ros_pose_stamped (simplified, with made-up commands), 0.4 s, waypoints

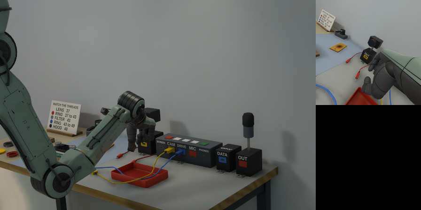R 591 259 76, -2 27 -96, 77 61 16, 11, tips 22 35 129, 24 78 130, 8 53 90, -13 48 80. Base. Camera -159 -1366 649, 45 86 -23, 88 -47 -6
pose: {position: {x: 0.5912, y: 0.2588, z: 0.0763}, orientation: {x: -0.423, y: -0.896, z: -0.119, w: 0.067}}
gripper: {position: 0.0111}
thumb: {thumb_x: 0.0225, thumb_y: 0.0350, thumb_z: 0.1286}
index: {index_x: 0.0236, index_y: 0.0778, index_z: 0.1302}
middle: {middle_x: 0.0081, middle_y: 0.0527, middle_z: 0.0898}
ring: {ring_x: -0.0133, ring_y: 0.0484, ring_z: 0.0800}
base: {forward: 0.0000, left: 0.0000, turn_left: 0.000}

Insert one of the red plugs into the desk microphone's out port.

pose: {position: {x: 0.5890, y: 0.2744, z: 0.0668}, orientation: {x: -0.215, y: -0.969, z: -0.088, w: 0.088}}
gripper: {position: 0.0110}
thumb: {thumb_x: 0.0221, thumb_y: 0.0353, thumb_z: 0.1284}
index: {index_x: 0.0237, index_y: 0.0779, index_z: 0.1302}
middle: {middle_x: 0.0073, middle_y: 0.0527, middle_z: 0.0893}
ring: {ring_x: -0.0133, ring_y: 0.0484, ring_z: 0.0801}
